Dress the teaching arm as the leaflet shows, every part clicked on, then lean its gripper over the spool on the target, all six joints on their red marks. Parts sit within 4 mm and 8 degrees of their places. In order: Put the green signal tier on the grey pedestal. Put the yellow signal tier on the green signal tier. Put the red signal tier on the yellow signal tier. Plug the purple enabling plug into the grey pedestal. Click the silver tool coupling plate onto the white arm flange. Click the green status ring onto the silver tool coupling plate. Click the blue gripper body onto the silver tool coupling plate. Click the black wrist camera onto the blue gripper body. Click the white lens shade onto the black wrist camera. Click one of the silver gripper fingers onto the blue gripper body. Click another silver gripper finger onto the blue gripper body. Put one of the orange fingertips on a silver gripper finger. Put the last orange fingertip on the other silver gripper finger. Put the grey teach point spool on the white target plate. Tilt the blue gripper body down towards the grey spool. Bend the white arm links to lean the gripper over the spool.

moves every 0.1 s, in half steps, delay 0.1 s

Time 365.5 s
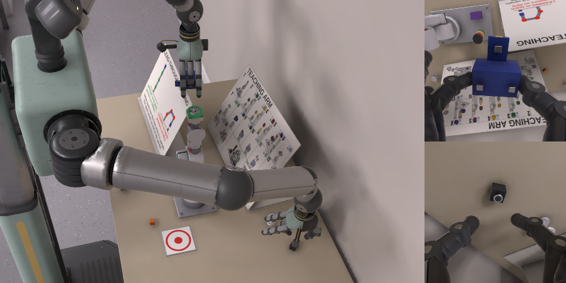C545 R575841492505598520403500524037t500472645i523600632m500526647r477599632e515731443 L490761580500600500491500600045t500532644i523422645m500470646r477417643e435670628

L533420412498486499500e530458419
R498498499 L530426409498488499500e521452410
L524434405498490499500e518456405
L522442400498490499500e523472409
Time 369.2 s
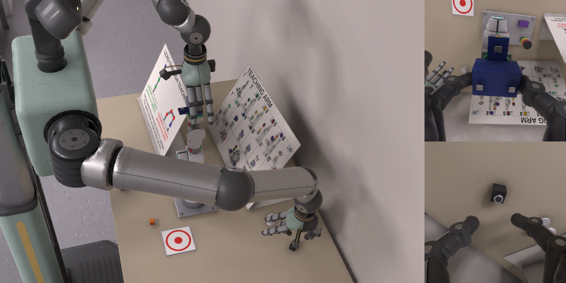C545 R575841492505598520403500524037t500472645i523600632m500526647r477599632e515731443 L494750538500600499473501596045t500532644i523422645m500470646r477417643e450661598

hold
L498504501
L498512501
L498516501
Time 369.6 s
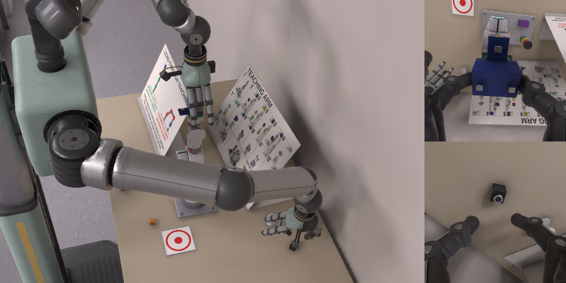C545 R575841492505598520403500524037t500472645i523600632m500526647r477599632e515731443 L495751538500600499473501596044t500532644i523422645m500470646r477417643e450661598

L498520501
L498520501
L498520501
hold
hold
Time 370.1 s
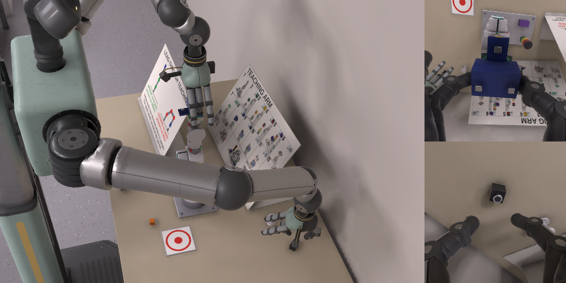C545 R574841492505598520403500524037t500472645i523600632m500526647r477599632e515731444 L495752538500600500472501596044t500532643i523422645m500470646r477417643e451661598

L498512501
L498504501
L498498501
L498492501
hold
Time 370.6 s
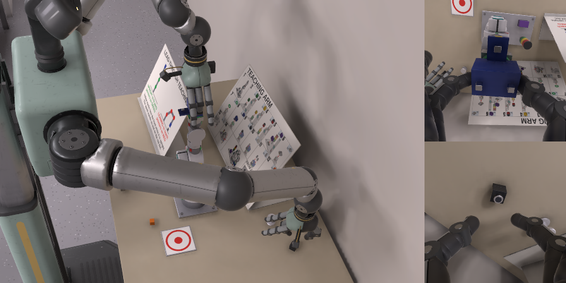C545 R575841492505598520403500524037t500472645i523600632m500526647r477599632e515731444 L495751538500600500473500596044t500532643i523422645m500470646r477417643e450661598

L496492501
hold
hold
R492500498500518500500 L498496501t500480494m500531489
R487506494500536500500 L498498501t500499500m500501500
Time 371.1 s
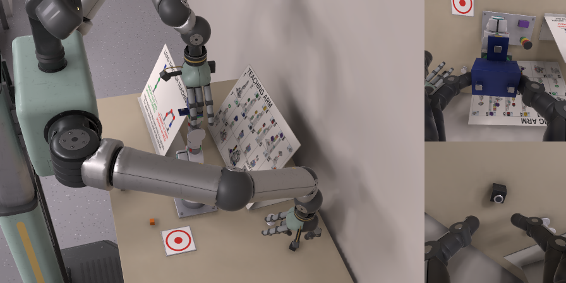C545 R575841492505598520403500524037t500472645i523600632m500526647r477599632e515731443 L495751538500600499473501596044t500532644i523422645m500470646r477417643e450661598

R486514492500542500500 Lt500501500m500500501
R490522493500540500500 Lm500500499
R493532496498524499500 L498500501t500500499m500501500
R496538499498508499500 L498496501t500501500m500500499
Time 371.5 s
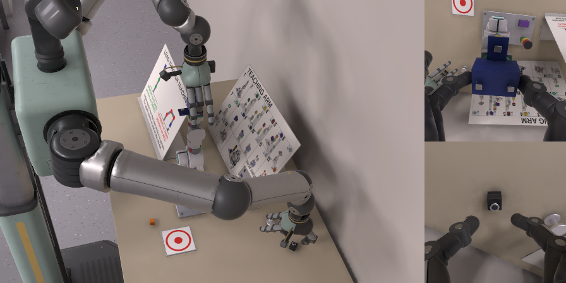C545 R573845491510598518414500550037t500472645i523600632m500526647r477599632e514734439 L495751538500600499473501596049t500534644i523422645m500467647r477417643e450661598

R498532501 L496474501t500504500i500498499m500496500r500499499
R498522501t500501500i500503497m500498500r500503497 L493452508t500506501i500487493m500494500r500490494
R496512501m500499500 L484448545i500483490r500487492e458476521
R496506501t500507498i500501499m500488497r500502498 L476458587t500503501i500484490m500497500r500487491
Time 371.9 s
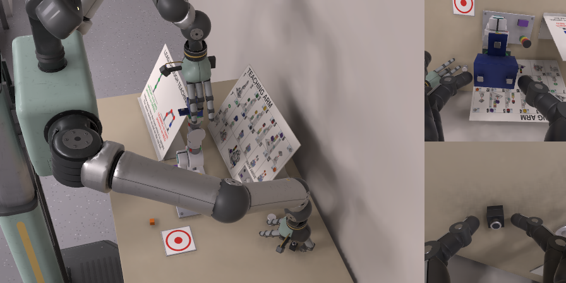C545 R573852490511598517416500554036t500472645i523600632m500526647r477599632e513738441 L495746538500600499473501596055t500537644i523419644m500464646r477415642e448659598

Rt500501500i500503497m500499500r500504496 L470482614502500501500i500487491m500499500r500492493
R499498504500500500500t500503500m500497500r500504496 L468508626t500498500i500490492m500502500r500492493
R499498502t500503501m500498501 L470528622t500499500m500501500e447522580
L469544618t500490499i500499499m500515498r500494495e449530579
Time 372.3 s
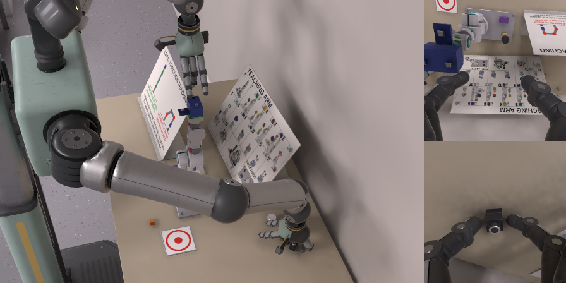C545 R572853490511598517415500553029t500475644i523599633m500521646r477598633e513739442 L489742560500600499473501596061t500540645i523400631m500462646r477405635e435658614

Rt500504500m500496500 L472560608502500499500t500499500i500498498m500501500r500496496e459540573
Rt500505500m500496500 L474574601t500498500i500497497m500503500r500497497e469548568
Rt500505500m500496500 L477588591i500496496m500497501r500496497e480554561
Rt500504500m500496500 L478594579e488556553
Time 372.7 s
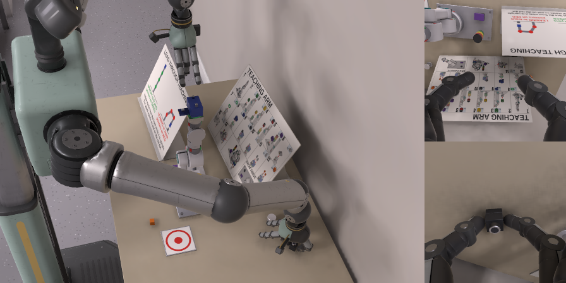C545 R572853490511598517416500553020t500479645i523599633m500517646r477598633e513739442 L483755584500600499473501596051t500536645i523401632m500467646r477401632e425667631

Rt500503499m500494498 L482588561m500499500r500497497e496550541
Rt500517493i500501499m500474487r500502498 L487570542e502540528
Rt500529484i500498501m500458471r500499501 L493550525e506528516
Rt500535479i500495504m500453463r500496503 L494532513
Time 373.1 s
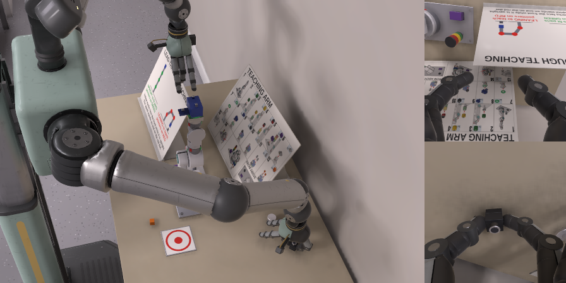C545 R572853491511598517415500553015t500482645i523599633m500514646r477598633e513739442 L479774599500600500473500596052t500536645i523401632m500466646r477398629e423678641

Ri500495504m500454464r500495504 L496516507
Ri500496503m500453464r500495504
Rr500495504
Ri500498501
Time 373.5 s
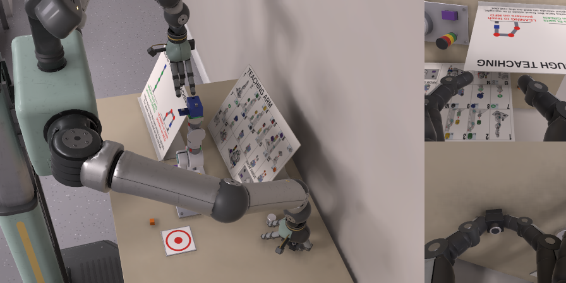C545 R572853490511598517415500553012t500483644i523592638m500514645r477593637e513739442 L479779601500600500473500596052t500536645i523401632m500466646r477397629e423681642

hold
hold
Ri500496502 L499498498
Ri500495503 L499498496
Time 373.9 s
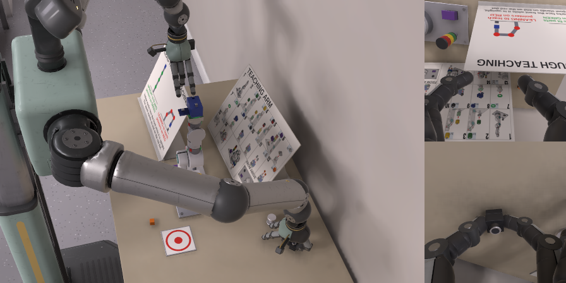C545 R572853490511598517415500553012t500483643i523589640m500514645r477588641e513739442 L479778601500600500473500596052t500536645i523401632m500466646r477397629e423681642

Ri500494503
hold
Ri500496502
Ri500496502
R496486499
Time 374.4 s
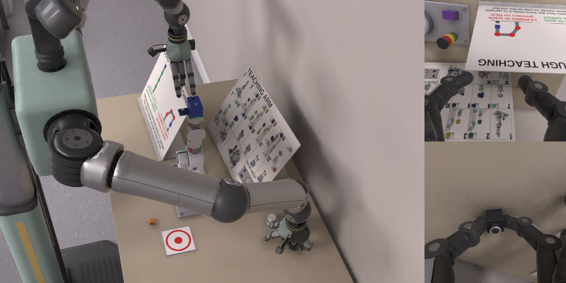C545 R572853490511598517415500553012t500483643i523582643m500514645r477587641e513739442 L479778600500600500473500596052t500536645i523401632m500466646r477397629e423681642

R494462498500502500500
R484430499500506500500
R466400500500510500500e493436452
R452384498500512500500i500498500e491430445
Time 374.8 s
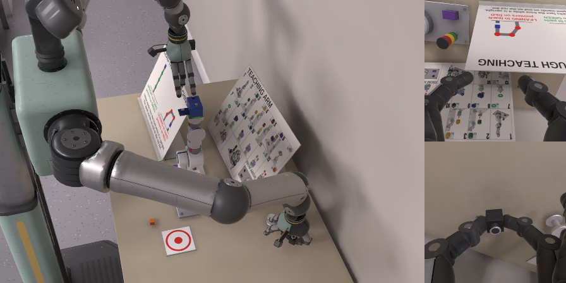C545 R570842491512598517417500556012t500483643i523579645m500514645r477587641e513734437 L479778600500600500473500596052t500536645i523401632m500466646r477397629e423681642

R447380497499512502500e485436445
R445380496499514502500e480440448
R445382496499516502500e479442458 L498498499
R444380498499518502500e478446462
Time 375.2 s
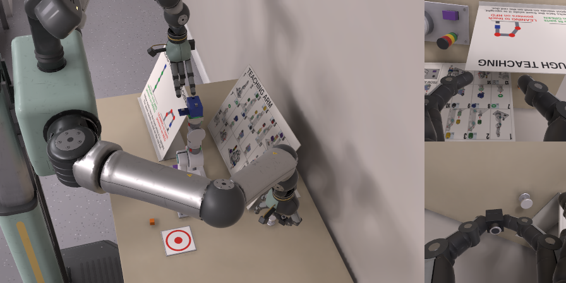C545 R559816490514598516423500564012t500484643i523577645m500514645r477587641e509720424 L479778600500600500473500596052t500536645i523401632m500466646r477397629e423681642

R442384497499518502500e480450475
R439382501499518502500e480448482
R438382504499520502500e478432489
R437384508499520502500e472404502
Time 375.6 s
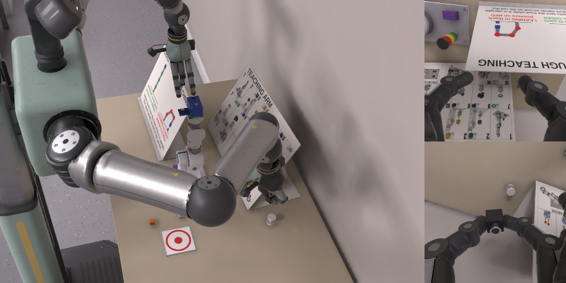C545 R547791490516598514433500574012t500484643i523577645m500514645r477587641e504708416 L479778600500600500473500596052t500536645i523401632m500466646r477397629e423681642

R433386513499520504500e467394511
R430388519499520504500e463398518
R428392524499520502500e460404521
R426396532499520502500e460410530
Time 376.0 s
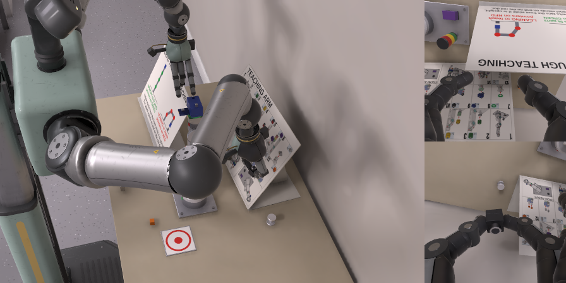C545 R533767494517598512445500583012t500484643i523577645m500514645r477587641e496687416 L479778600500600500473500596052t500536645i523401632m500466646r477397629e423681642

R423402540499520502500e455408539
R419410549499520502500e457418548
R416420558499518502500e467434555
R414432570499518504500e478444566
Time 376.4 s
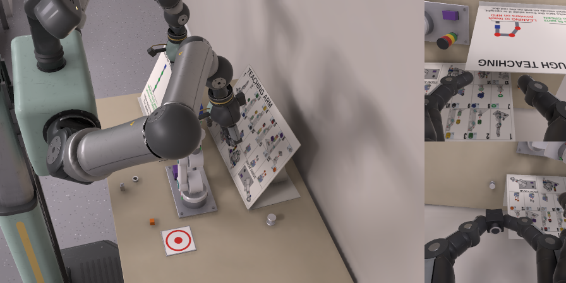C545 R516746503519598509457500590012t500484643i523577645m500514645r477587641e486668423 L479778600500600500473500596052t500536645i523401632m500466646r477397629e423680642

R413446580499518502500e483448578
R415466589499516502500e486458588
R416484594501514502500e492468598
R425502588501512502500e498478596
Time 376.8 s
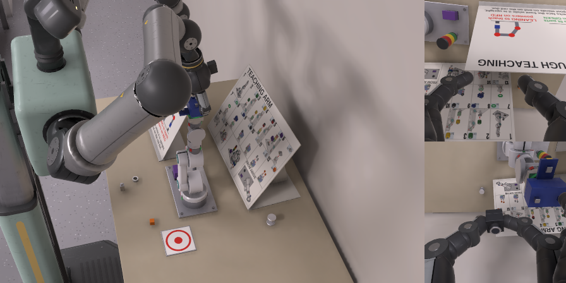C545 R498737521519598507469500595012t500484643i523577645m500514645r477587641e481657439 L479778600500600500473500596052t500536645i523401632m500466646r477397629e423681642

R443520571502508501500e504492583
R463530547502504501500
R484530518
R496522501
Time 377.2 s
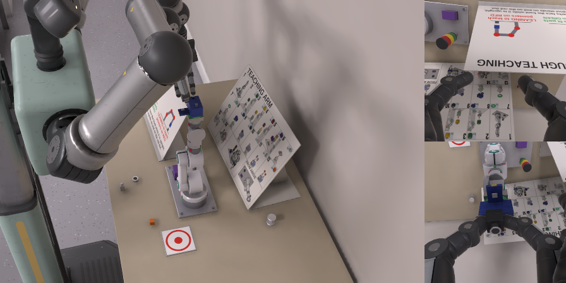C545 R487741535519598505475500597012t500484643i523577645m500514645r477587641e481654457 L479778601500600500473500596052t500536645i523401632m500466646r477397629e423680642

hold
R497502497
R498500499500502500500
hold
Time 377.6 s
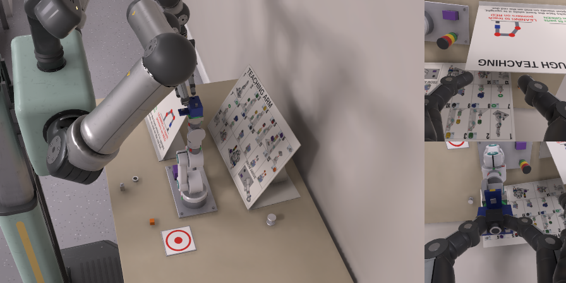C545 R487744535519598506475499597012t500484643i523577645m500514645r477587641e483655458 L479778600500600500473500596052t500536645i523401632m500466646r477397629e423680642

R499498498500500500500
hold
hold
R498498493
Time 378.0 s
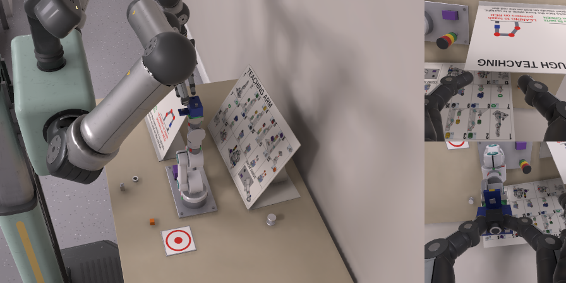C545 R487744536519598506475499597012t500484643i523577645m500514645r477587641e483655458 L479778600500600500473500596052t500536645i523401632m500466646r477397629e423680642

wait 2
R499498498
hold
R499500498
R495512496502498501500
R491524495
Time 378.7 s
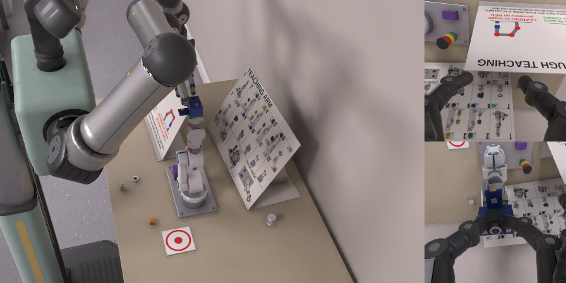C545 R487743535519598506475499597012t500484643i523577645m500514645r477587641e483655458 L479778600500600500473500596052t500536645i523401632m500466646r477397629e423680642

R493526496502498499500
R497522497
R499514498
R499508498
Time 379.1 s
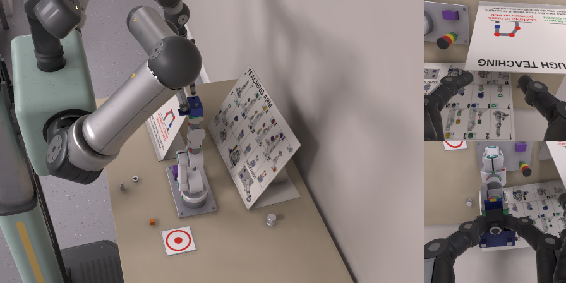C545 R486749535519598507474498596012t500484643i523577645m500514645r477587641e486657458 L479778600500600500473500596052t500536645i523401632m500466646r477397629e423680642

R497504497
hold
R499504498
hold
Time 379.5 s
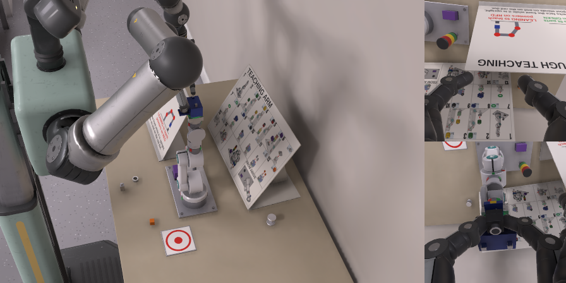C545 R486750535519598507474498596012t500484643i523577645m500514645r477587641e486658458 L479778600500600500473500596052t500536645i523401632m500466646r477397629e423680642

hold
R501498496500502500500
R502498494
hold
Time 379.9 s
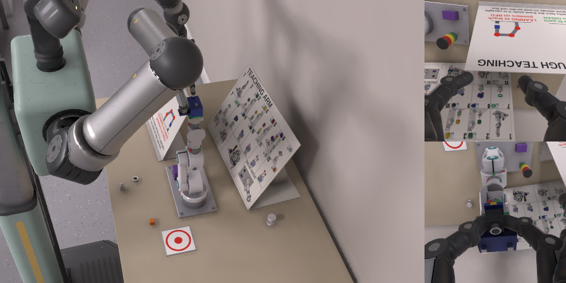C545 R486750535519598507474498597012t500484643i523577645m500514645r477587641e486658459 L479778600500600500473500596052t500536645i523401632m500466646r477397629e423681642

R501500496
hold
hold
hold
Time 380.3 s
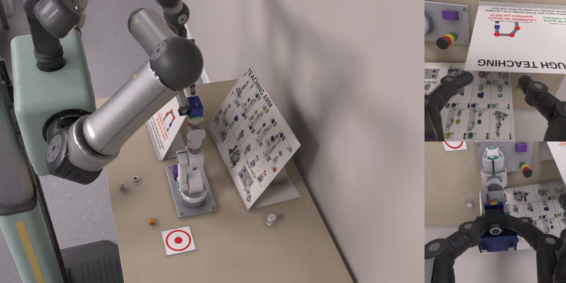C545 R486750535519598507474498597012t500484643i523577645m500514645r477587641e487658458 L479778600500600500473500596052t500536645i523401632m500466646r477397629e423680642

R501502496
hold
hold
hold
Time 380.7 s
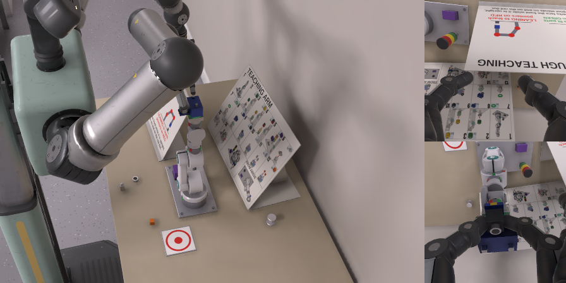C545 R486750535519598507474498597012t500484643i523577645m500514645r477587641e487658458 L479778600500600500473500596052t500536645i523401632m500466646r477397629e423680642

R501504496
R501506496t500525487m500461475r500501499
R501506496t500509497m500485494r500501500
Rt500499500m500500501
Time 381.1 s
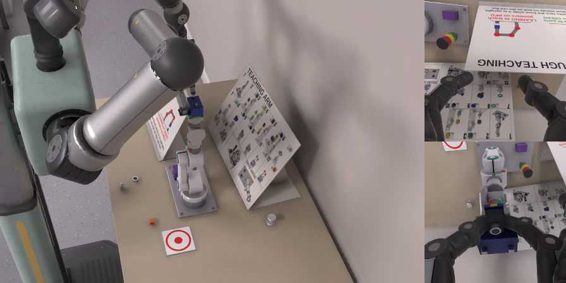C545 R486751535519598507474498597013t500484643i523577645m500514645r477586642e487658459 L479778600500600500473500596052t500536645i523401632m500466646r477397629e423680642

Rr500501499
Rt500499500m500500499
R499502498t500499500m500499499
Rt500497500i500503499m500502499r500502499
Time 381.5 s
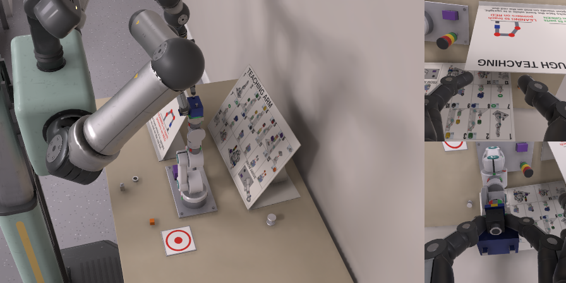C545 R487751535519598507474498597017t500482644i523577645m500517646r477587641e487659459 L479778600500600500473500596052t500536645i523401632m500466646r477397629e423681642

Rt500495500m500504500
hold
Rt500498500i500506497m500503500r500503498
Rt500499501i500513493r500508494
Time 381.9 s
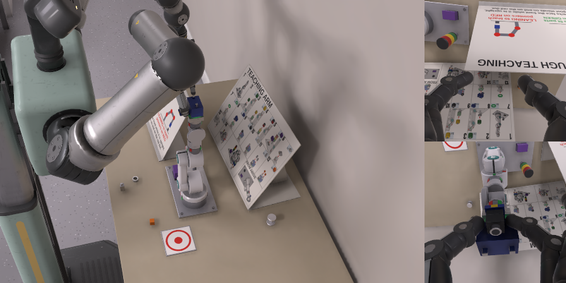C545 R486751535519598507474498597025t500477644i523580644m500520646r477589640e487659459 L479778600500600500473500596052t500536645i523401632m500466646r477397629e423680642

Rt500499501i500516490m500502501r500507495
Ri500515490
Ri500511492r500504497
R499494498r500504496
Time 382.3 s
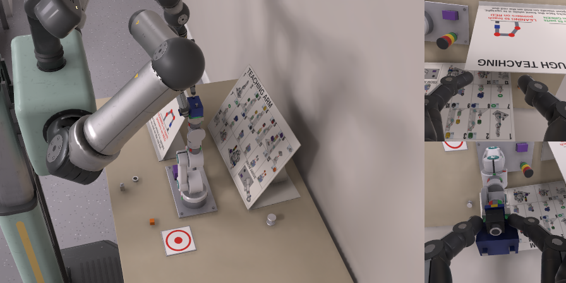C545 R486751535519598507474498597028t500476645i523597634m500522647r477596635e487659459 L479778600500600500473500596052t500536645i523401632m500466646r477397629e423680642

R499476498i500503497r500504496e486488492
R501456490r500504497
R513450456499490502500i500501499
R527460418498478506500i500504496
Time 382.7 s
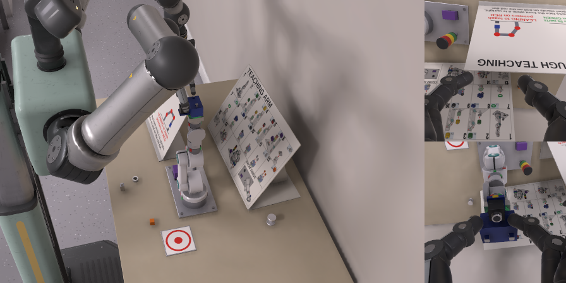C545 R487745533519598507473498596029t500476645i523599632m500523647r477597634e484656456 L479778601500600500473500596052t500536645i523401632m500466646r477397629e423681642

R542484394496470507500i500504496r500504496
R550510388496466507500r500504496e502534390
R553528393493464508500i500504496e501540400
R551542398493460508500i500504496r500502498e504548418
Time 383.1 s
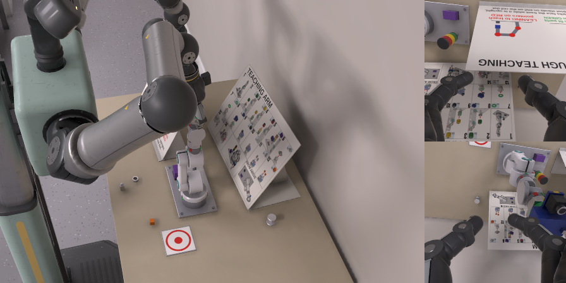C545 R497744511512599509452498588029t500476645i523599632m500523647r477599633e484661432 L479778600500600500473500596052t500536645i523401632m500466646r477397629e423680642

R548558408491456508500
R546570416490456505500
R543582427490458505500r500505495
R538592436490462505500e523544480
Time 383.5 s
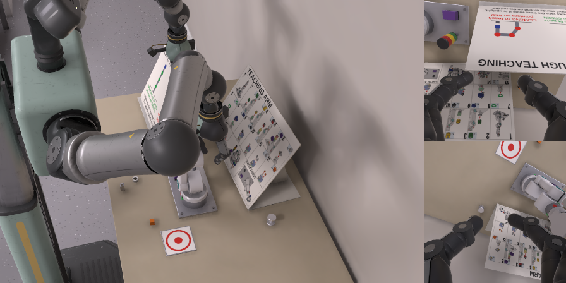C545 R507757491503600505427499568029t500476645i523600632m500523647r477597634e486672416 L479778600500600500473500596052t500536645i523401632m500466646r477397629e423681642

R528584450493468502500e520536489
R517568465496476501500e518530495
R508550480496486501500
R503532489498492499500
